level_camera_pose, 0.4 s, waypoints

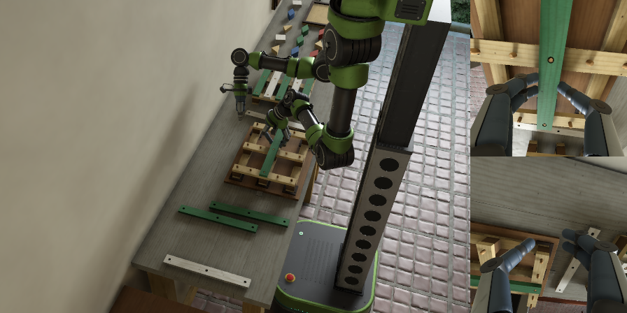R 25 1274 1568, 0 100 0, 3 0 100, 42, tips 0 -30 145, 12 29 146, -12 29 146. L 169 1306 1419, 4 100 -1, -94 4 33, 25, tips 0 21 144, 12 -21 146, -12 -21 146. Base. Camera 2231, 0 70 71, 100 0 0
R506819642500600500503500600042t500500500i500500500m500500500 L542827605504600499406504533025t500500500i500500500m500500500 B500500500

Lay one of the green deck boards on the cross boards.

R510818644497600501473498596042 L542826605504600498406504533025t500501500i500499500m500499500
